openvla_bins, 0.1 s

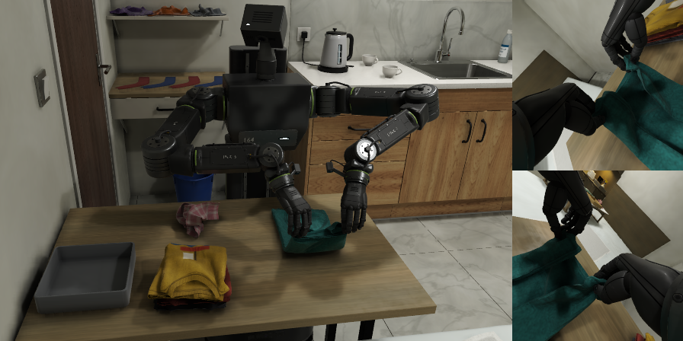R 112 154 1153, 5 95 31, 56 23 -80, 0, tips 10 42 100, 19 49 106, 3 49 106, -11 42 102, -24 42 91. L 230 147 1174, -6 95 29, 26 -27 93, 0, tips 13 -37 102, 13 -51 105, 3 -49 105, -11 -44 102, -23 -46 92. Base. Camera 1489, 2 -91 -42

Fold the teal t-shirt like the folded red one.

127 125 130 128 128 128 0 128 128 128 128 128 128 128 128 128 128 128 128 128 128 128 127 125 130 128 128 128 0 128 128 128 128 128 128 128 128 128 128 129 128 128 128 128 128 128 128
